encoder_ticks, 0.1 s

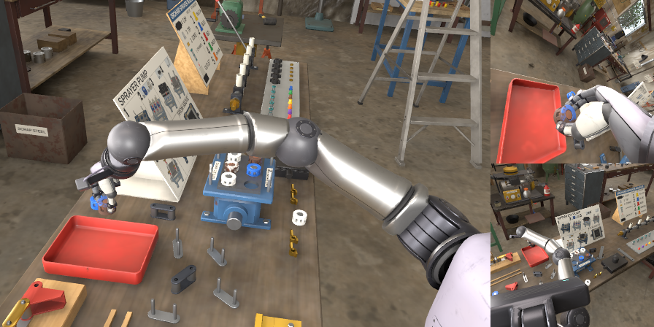R joints 119 39 53 53 -98 -79 74, 628 -394 147, 0 0 -100, 44 -90 0, 27, tips 13 19 104, 20 58 105, 6 59 105, -9 36 47. Torso joints 699. Base. Camera 560 324 677, -23 -82 -52, -97 22 8
3402,2493,2655,2646,938,1152,2887,27,13,19,104,20,58,105,6,59,105,-9,36,47,699,0,0,2048

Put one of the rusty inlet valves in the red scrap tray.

3354,2518,2633,2697,915,1214,2952,12,14,35,100,19,50,103,5,51,103,-9,36,47,698,0,0,2048
